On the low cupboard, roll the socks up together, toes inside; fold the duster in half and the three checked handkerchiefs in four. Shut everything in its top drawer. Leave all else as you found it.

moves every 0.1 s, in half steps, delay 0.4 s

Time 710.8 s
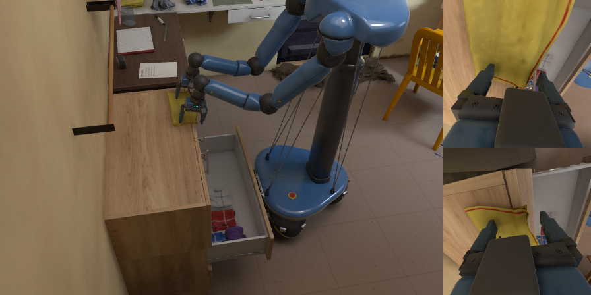C545 R456835673479598496596522517094e545799695 L465835627478598496596522518094e555793613

R484498497503500482500 L482496497503500482500
R482500497502500488500 L482498497502500488500
R480504496499500492500 L480502496501500494500
R480504496 L480502496501500496500
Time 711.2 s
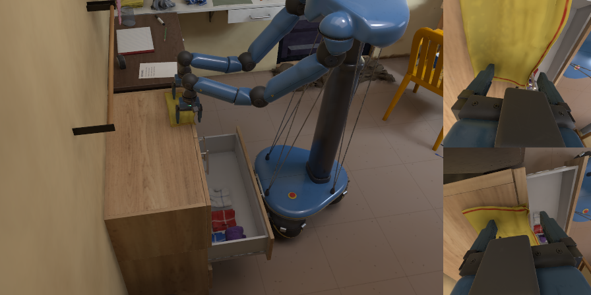C545 R453833673495600499598505518094e533791693 L462833626494600499598506518094e544784613

R482506499 L480504496
R486506497 L486504497
R494506499
hold
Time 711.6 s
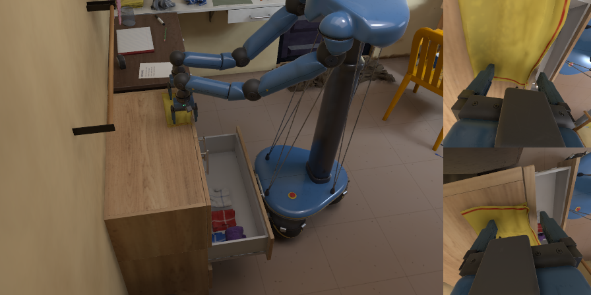C545 R450832672502600500598498518094e526784691 L458832626502600500598498518094e536775613

hold
R492508499502500498500 L490506500
R486508497 L484504499502500498500
R488502498 L488498500
R494496499500500498460 L496492499500500498460
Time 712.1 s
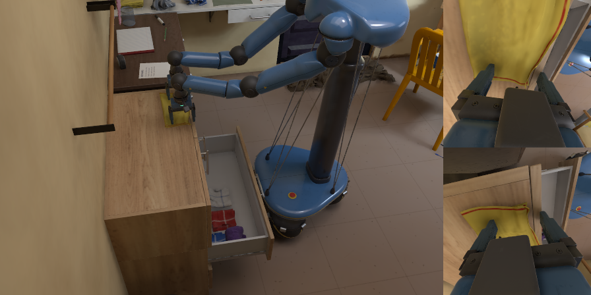C545 R447832672502600500598498518094e523781691 L456832625502600500598498518094e533770613

R500488500500500500460 L502486500500500500460
R506484499500500502460 L506482503500500502460
R510484500499500504500 L511482504499500504461
R512486500499500504500 L515486505499500506500
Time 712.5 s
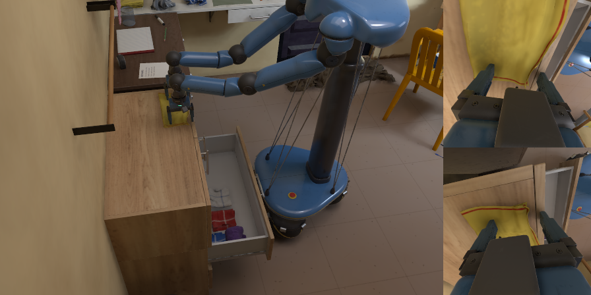C545 R446832672502600501598497518094e521779690 L454832625502600501598497518094e531767613

R512492500499500506464 L515494505499500506500
R510496502 L513496505499500506500
R508500501500500502500 L509500504
R506502501 L506502501
